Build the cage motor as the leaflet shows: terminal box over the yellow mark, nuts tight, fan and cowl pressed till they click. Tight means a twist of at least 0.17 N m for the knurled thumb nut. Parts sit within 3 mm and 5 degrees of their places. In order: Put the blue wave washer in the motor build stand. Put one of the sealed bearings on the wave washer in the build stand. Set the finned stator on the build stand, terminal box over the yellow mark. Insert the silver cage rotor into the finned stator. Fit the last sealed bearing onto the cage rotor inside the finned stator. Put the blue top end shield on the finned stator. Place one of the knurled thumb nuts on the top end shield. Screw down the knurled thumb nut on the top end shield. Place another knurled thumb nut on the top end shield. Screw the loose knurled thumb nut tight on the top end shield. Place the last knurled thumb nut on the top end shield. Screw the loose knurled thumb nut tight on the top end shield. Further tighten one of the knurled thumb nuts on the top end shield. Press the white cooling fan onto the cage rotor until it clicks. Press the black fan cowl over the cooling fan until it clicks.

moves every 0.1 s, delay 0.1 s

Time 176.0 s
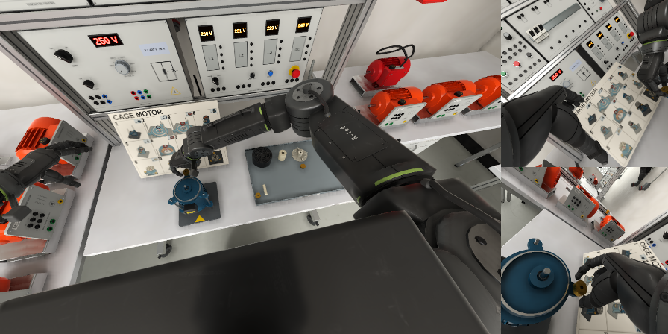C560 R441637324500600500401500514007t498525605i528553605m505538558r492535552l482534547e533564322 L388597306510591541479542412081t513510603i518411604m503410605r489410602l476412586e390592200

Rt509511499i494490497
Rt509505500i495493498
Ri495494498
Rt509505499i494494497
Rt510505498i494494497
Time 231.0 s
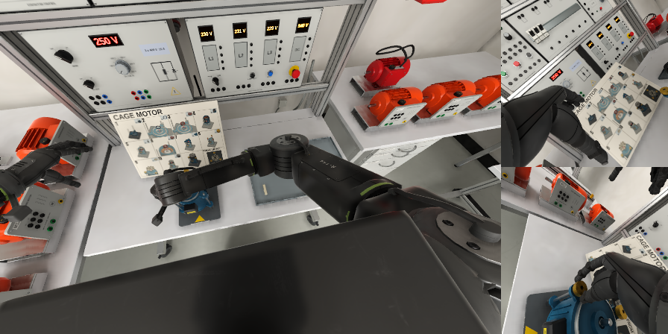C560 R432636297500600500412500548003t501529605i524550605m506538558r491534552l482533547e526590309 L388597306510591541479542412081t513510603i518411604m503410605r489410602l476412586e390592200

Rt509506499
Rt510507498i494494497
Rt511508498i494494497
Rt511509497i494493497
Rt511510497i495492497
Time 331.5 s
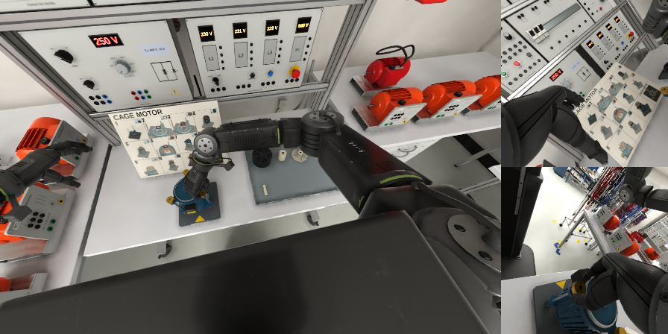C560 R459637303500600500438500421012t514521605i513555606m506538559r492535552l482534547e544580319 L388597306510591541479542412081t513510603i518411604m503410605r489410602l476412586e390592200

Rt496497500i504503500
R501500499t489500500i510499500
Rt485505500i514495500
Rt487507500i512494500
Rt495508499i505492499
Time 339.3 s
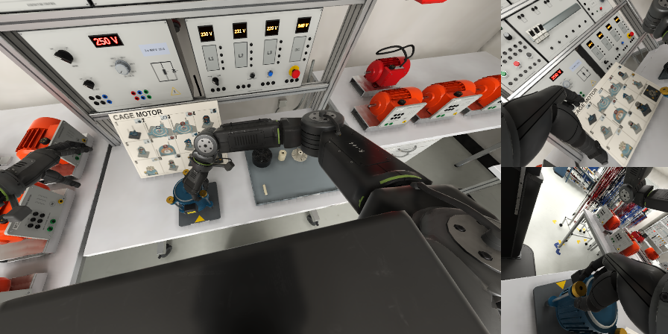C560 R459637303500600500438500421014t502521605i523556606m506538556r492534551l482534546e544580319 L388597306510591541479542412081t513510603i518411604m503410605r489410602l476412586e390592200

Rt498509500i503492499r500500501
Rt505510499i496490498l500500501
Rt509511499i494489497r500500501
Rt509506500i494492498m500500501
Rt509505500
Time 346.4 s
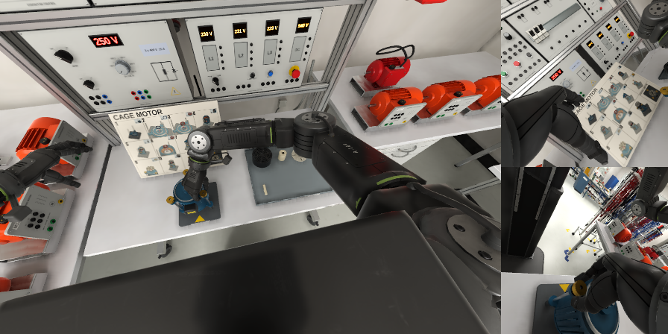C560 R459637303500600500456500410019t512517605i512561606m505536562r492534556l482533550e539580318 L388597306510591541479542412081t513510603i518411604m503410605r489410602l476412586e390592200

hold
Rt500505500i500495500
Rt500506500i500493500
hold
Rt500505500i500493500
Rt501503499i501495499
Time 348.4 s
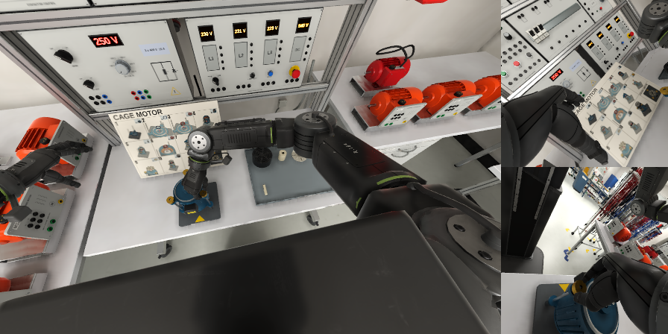C560 R459637303500600500452500412008t511525604i513554605m505537554r492533549l482533544e541580318 L388597306510591541479542412081t513510603i518411604m503410605r489410602l476412586e390592199

R502499499500511500500
R501499499500509500500
R501499499500507500500t510537479r500501499l500501499
R501499499500507500500
R501499499500507500500e504496502
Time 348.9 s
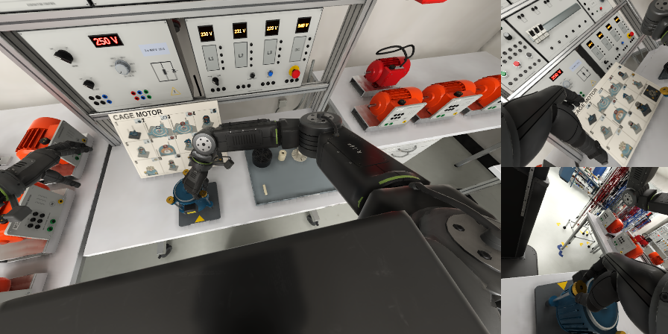C560 R459637303500600500441500419008t509525604i513553605m505538553r492535548l482535543e543580318 L388597306510591541479542412081t513510603i518411604m503410605r489410602l476412586e390592200

R501499499500507500500
Rt512538479r499501499
R501499499501504500500
R501499499501503500500
hold
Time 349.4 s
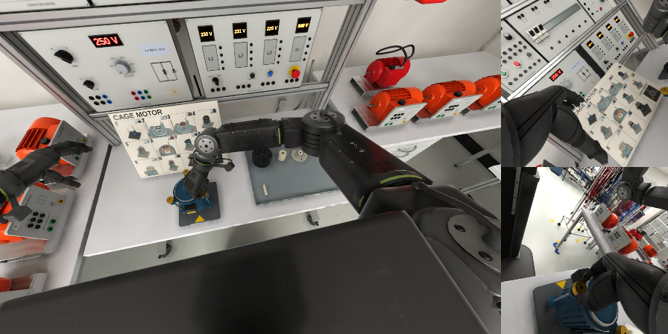C560 R459637303500600500435500424008t508525604i514553605m505538553r491536547l482535542e544579319 L388597306510591541479542412081t513510603i518411604m503410605r489410602l476412586e390592200

R501499499500503500500
R501499499500500500500t514538478i508463477
hold
hold
hold
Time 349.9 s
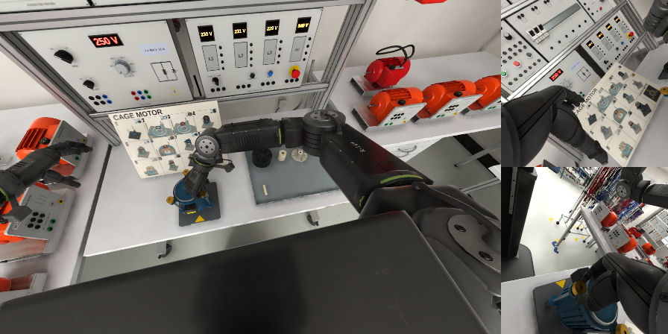C560 R459637303500600500435500424008t509525604i513553605m505538553r491536547l482535542e544579319 L388597306510591541479542412081t513510603i518411604m503410605r489410602l476412586e390592199

hold
R502499499500503500500
R501499499500505500500
R501499499500506500500
hold
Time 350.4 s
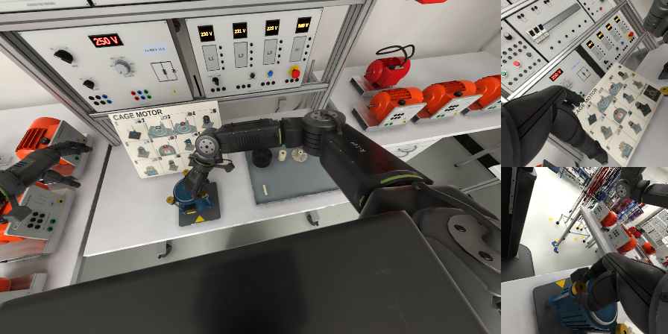C560 R459637303501600500433500426008t510525604i513553605m505538553r491536547l482535542e545579319 L388597306510591541479542412081t513510603i518411604m503410605r489410602l476412586e390592199

Rt514539478i509464478
hold
hold
R502499498500503500500
R502499498500506500500
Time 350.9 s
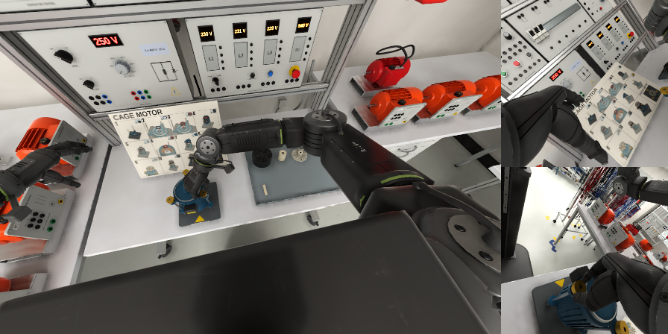C560 R459637303501600500431500428009t513524604i513553605m505538553r491536547l482535542e546579319 L388597306510591541479542412081t513510603i518411604m503410605r489410602l476412586e390592199

R502499498500508500500
R502499498500509501500
hold
Rt507539478
R502499498500502500500
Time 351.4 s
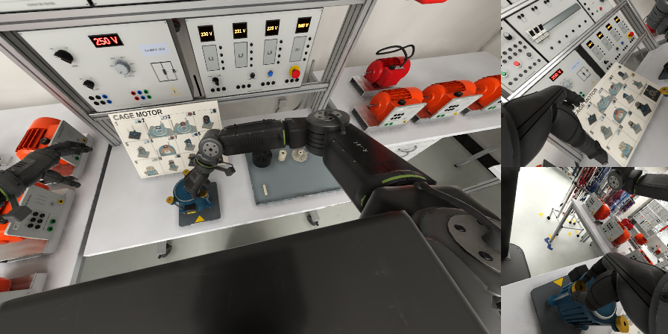C560 R459637303500600500425500434009t516524604i513553605m505538553r491536547l482535542e548579319 L388597306510591541479542412081t513510603i518411604m503410605r489410602l476412586e390592199

hold
hold
hold
R501499499500503500500
R501499499500504500500
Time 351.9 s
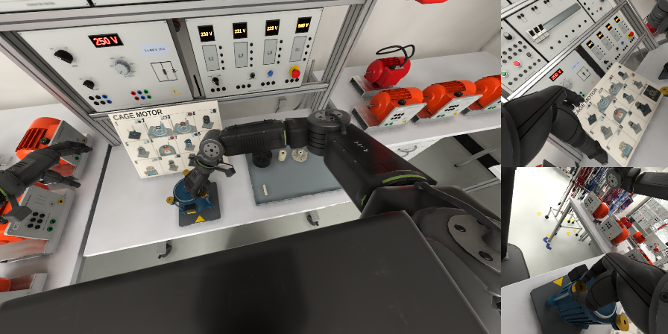C560 R459637303500600500424500435009t515524604i513553605m505538553r491536547l482535542e548579319 L388597306510591541479542412081t513510603i518411604m503410605r489410602l476412586e390592199

R501499498500506500500
R502499498500506500500
R501499498500507500500t507539478i509464478
R501499499500507500500
R501499499500507500500
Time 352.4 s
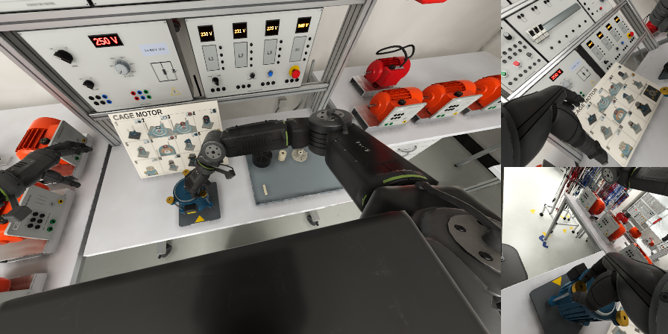C560 R459637303501600500419500441009t514524604i513553605m505538553r491536547l482535542e549579319 L388597306510591541479542412081t513510603i518411604m503410605r489410602l476412586e390592199

R501499498501507500500
R501499498501507500500
R501499499500506501500
R501499499500505501500
R501499499500504501500
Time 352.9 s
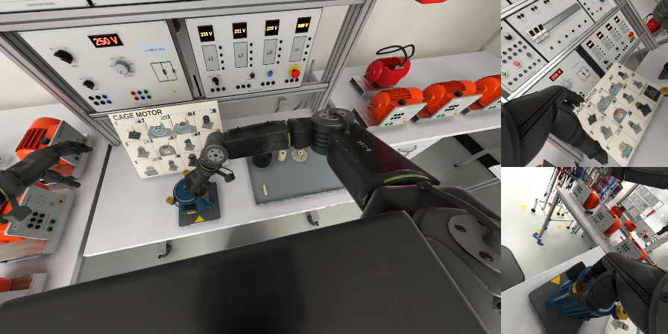C560 R459637303500600500414500448009t513524604i513553605m505538553r491536547l482535542e550579319 L388597306510591541479542412081t513510603i518411604m503410605r489410602l476412586e390592199

R501499499500504500500
hold
R501499499500503500500
R501499499500503500500
R501499499500504500500
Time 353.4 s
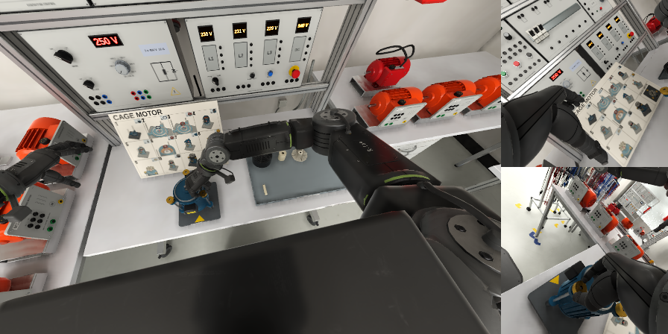C560 R459637303500600500413500451009t513524604i513553605m505538553r491536547l482535542e551579319 L388597306510591541479542412081t513510603i518411604m503410605r489410602l476412586e390592199

R501499499500505500500e501495502
R501499499500506500500e501495502
R501499499500506500500
R501499499500506500500
hold
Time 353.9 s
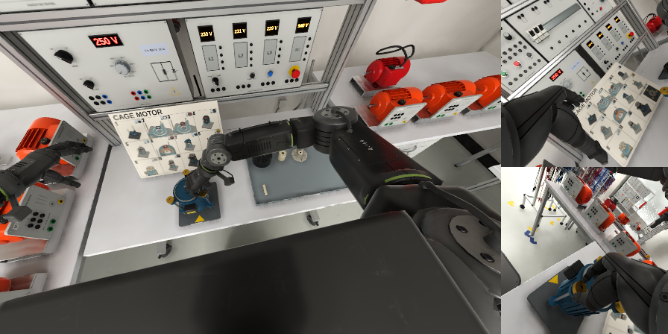C560 R459637303501600500409500457009t512524604i513553605m505538553r491536547l482535542e551578320 L388597306510591541479542412081t513510603i518411604m503410605r489410602l476412586e390592200

hold
R501499499500499500500
R501499499500499500500
hold
hold
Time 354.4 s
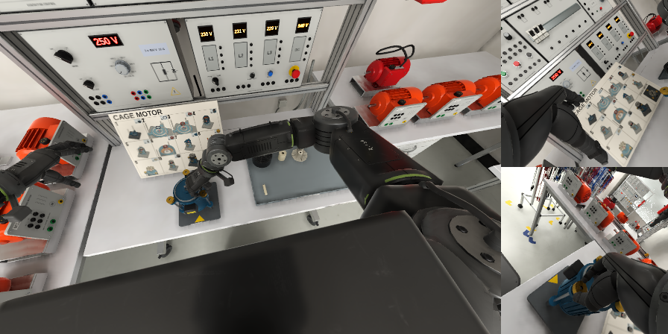C560 R459637303501600499409500458009t512524604i513553605m505538553r491536547l482535542e551578320 L388597306510591541479542412081t513510603i518411604m503410605r489410602l476412586e390592200

hold
R501499499500503500500
R501499499500506500500
hold
hold
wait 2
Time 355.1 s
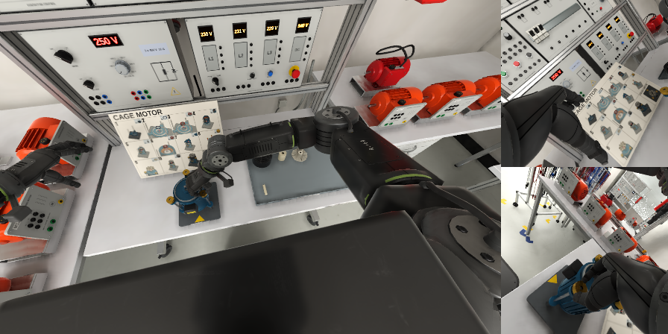C560 R459637303501600499408500462009t512524604i513553605m505538553r491536547l482535542e552578320 L388597306510591541479542412081t513510603i518411604m503410605r489410602l476412586e390592199

hold
R501499499500504500500
R501499499500506500500
R501499499500506501500
hold
hold
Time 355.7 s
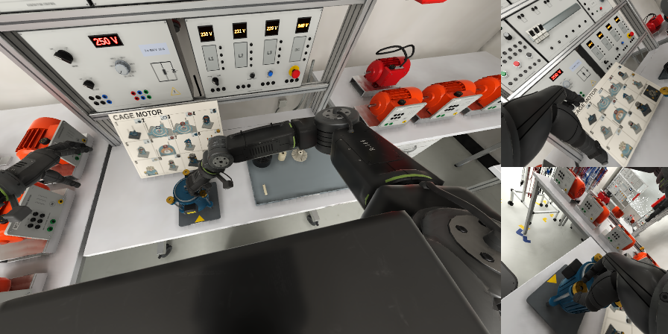C560 R459637303500600499406500466009t512524604i513553605m505538553r491536547l482535542e553578320 L388597306510591541479542412081t513510603i518411604m503410605r489410602l476412586e390592199

hold
R501499499501501500500
hold
hold
hold
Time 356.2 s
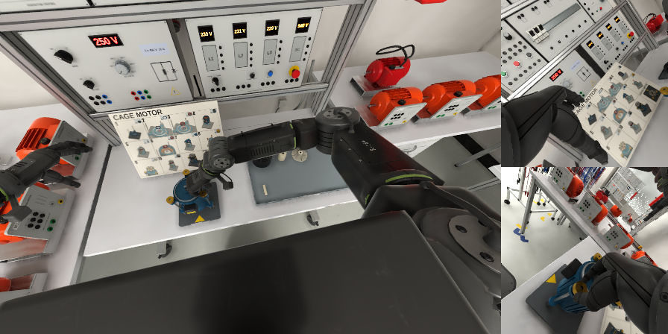C560 R459637303500600500406500467009t512524604i513553605m505538553r491536547l482535542e553578320 L388597306510591541479542412081t513510603i518411604m503410605r489410602l476412586e390592200

hold
Rt506522492i504480492
Rt500499500i500499500
Ri499501500
Rt500499500i497502500
Rt501499500i499502500
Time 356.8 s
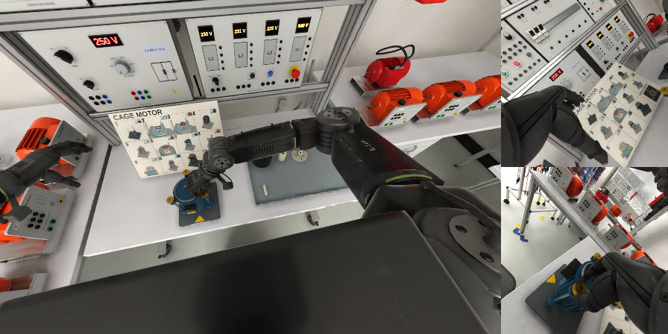C560 R459637303500600500405500468013t511521604i513555606m505538553r491536547l482535542e553578320 L388597306510591541479542412081t513510603i518411604m503410605r489410602l476412586e390592199

Rt501498500i500502500
Rt502493500i500507500m500499503r500499503l500499503
Rt501495500m500499506
Rt501497500i500503500m500499506r500498506l501498505
Ri499503500m500500505r500500504l501499503
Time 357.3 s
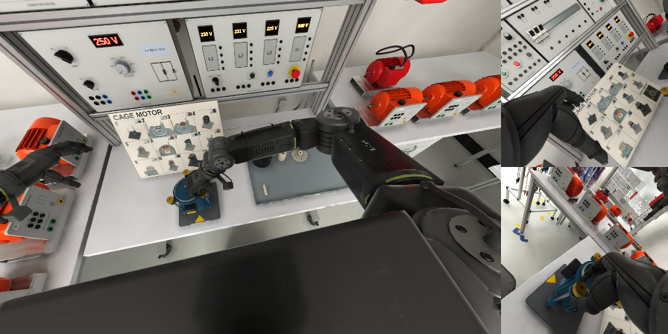C560 R459637303500600500405500468020t512516604i513560605m505536558r491534550l482534545e553578320 L388597306510591541479542412081t513510603i518411604m503410605r489410602l476412586e390592200

Rt500501500m500500504r500500502
Ri499503500r500500502l500500501
Rl500500501
hold
Ri499504500r500500502l500500501
Rl500500501
R500498500t500499500i499505500l500500501
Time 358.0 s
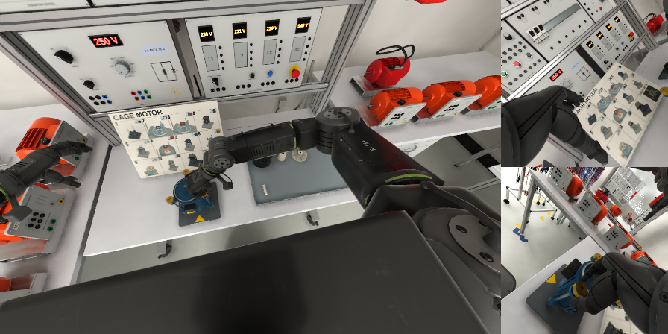C560 R459637303500600500405500468019t512517604i513560605m505536562r491534555l482533549e553578320 L388597306510591541479542412081t513510603i518411604m503410605r489410602l476412586e390592200

R501487500i499504500l501500501
R499474502
R492465510500502500500i500499500
R482464521500504500500i501498500
R472474531500506500500
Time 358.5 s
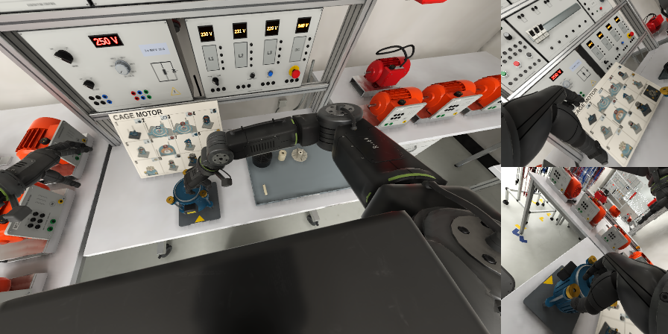C560 R458629305500600500405500469022t512516604i512565605m505536562r491534555l482533550e551574321 L388597306510591541479542412081t513510603i518411604m503410605r489410602l476412586e390592200

R466485539500507500500
R465496539500507500500i500499500e465496498
R468503537500506500500e466499496
R475509529501505501500
R482512521501504501500
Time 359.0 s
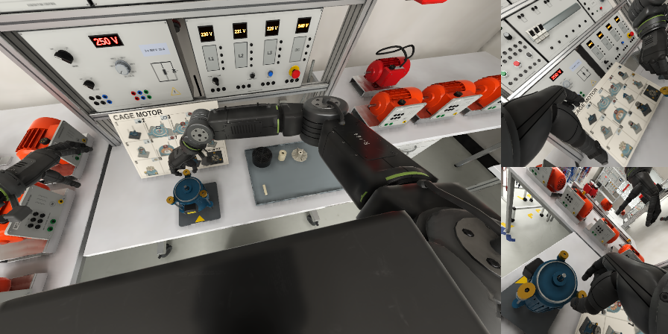C560 R445625319501600499403501477021t512516604i513563605m505536562r491534555l482533550e539572321 L388597306510591541479542412081t513510603i518411604m503410605r489410602l476412586e390592200

R490510512
hold
hold
hold
hold
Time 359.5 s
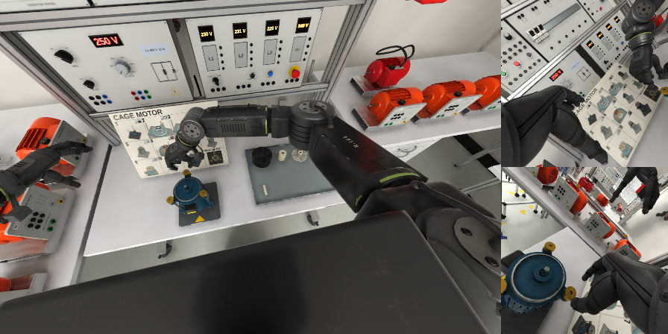C560 R441628324500600500402500479021t512516604i513563605m505536562r491534555l482533550e536574320 L388597306510591541479542412081t513510603i518411604m503410605r489410602l476412586e390592199

R502510499
R502520499
R502525499501500500500
R502523499
R502515499
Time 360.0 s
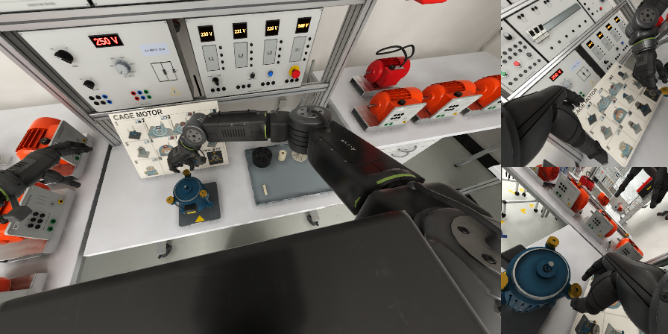C560 R441635324500600500402500479021t512516604i513563605m505536562r491534555l482533550e535577318 L388597306510591541479542412081t513510603i518411604m503410605r489410602l476412586e390592200

hold
hold
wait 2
Rt500505500i500496500
hold
Ri500496500
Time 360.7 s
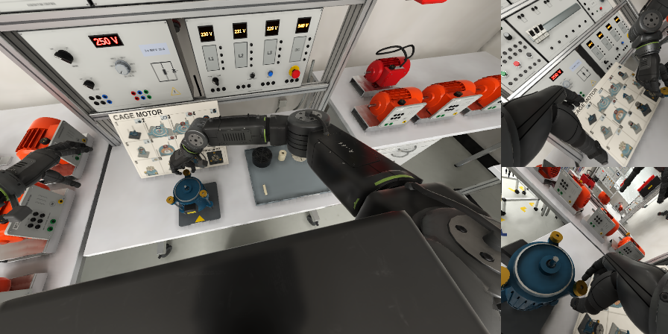C560 R441637324500600500402500479018t512518604i513561605m505536562r491534555l482533550e535578318 L388597306510591541479542412081t513510603i518411604m503410605r489410602l476412586e390592200

Rt500504500i500496500
Rt500504500i500496500
Rt500504500i500496500
Rt500504500i500500501
Rt500503499i500496499
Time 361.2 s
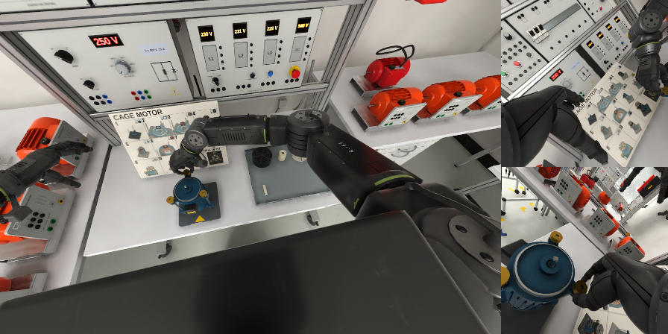C560 R441637324500600500402500479010t513524604i513556605m505536562r491534555l482533550e535578318 L388597306510591541479542412081t513510603i518411604m503410605r489410602l476412586e390592200

Rt501510497i502489497m500500498r500500498l500500499
Rt502516495i503483494m500500497l500500498
Rt502516494i503483494r500500497
Rt501517494i502483494m500500497l501500498
Rm500500497r500500498l501500498
Rr500500498
Rt502517495m500500497r500500498l500500498
hold
Rm500500498r500500498l500500498
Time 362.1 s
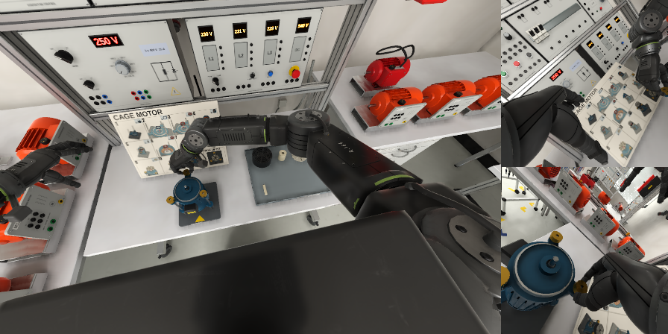C560 R441637324500600500402500479009t512525604i513555605m506537555r492534551l482533545e535578318 L388597306510591541479542412081t513510603i518411604m503410605r489410602l476412586e390592200

hold
Rm500501498r500501498l500501498
hold
hold
Rr500501499l500501499
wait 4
Rt501510497i502491497m500500501r500500501l500500501
Rt500496500i500504500m500500502r500500502
Rt498495500i501505500r500499502l500499502
Rt494497500i506503500m500500502r500499502
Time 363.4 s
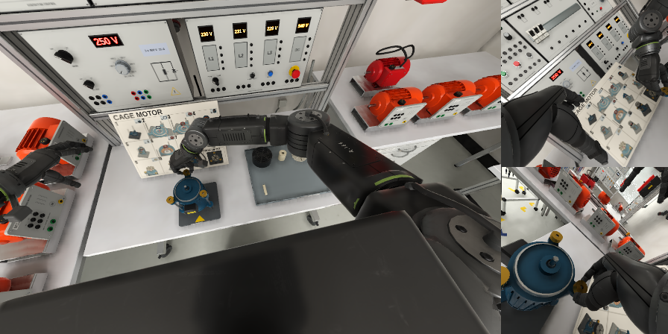C560 R441637324500600500402500479012t512523604i513557605m506538554r492535549l481535543e535578318 L388597306510591541479542412081t513510603i518411604m503410605r489410602l476412586e390592200

Rt489501500i511498500m500500502l501499502
Rt487506500i513494500r500500502
Rt491507500i508493500m500500502
Rt500511500i501490499
Rt510515498i494485496r500500501l500500501
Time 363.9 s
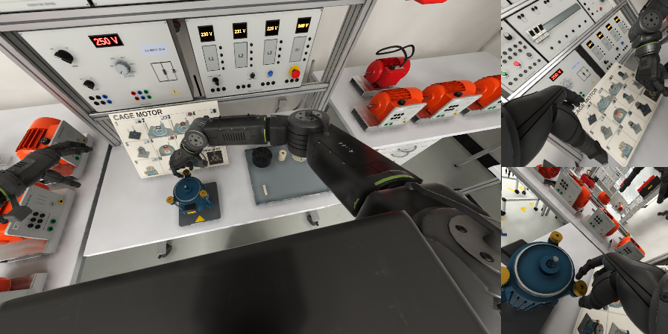C560 R441637324500600500402500479007t498526604i527553605m506537557r492535551l482533546e535578318 L388597306510591541479542412081t513510603i518411604m503410605r489410602l476412586e390592200

Rt514518497i491483494m500500501
Rt516511498i493487495
hold
Rt515513496i495486494
Rt514515495i494485493
